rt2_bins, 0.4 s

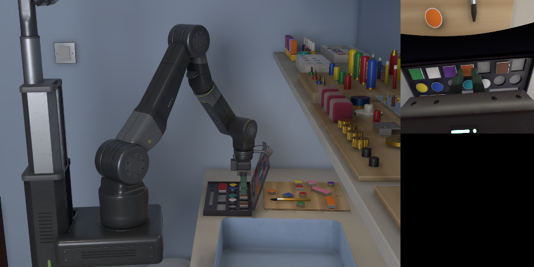R 457 276 37, 0 0 -100, -13 -99 0, 17. Base. Camera 182 -1568 731, 7 97 -25, 100 -7 -2

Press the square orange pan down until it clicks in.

0 128 128 119 128 128 128 216 128 128 128
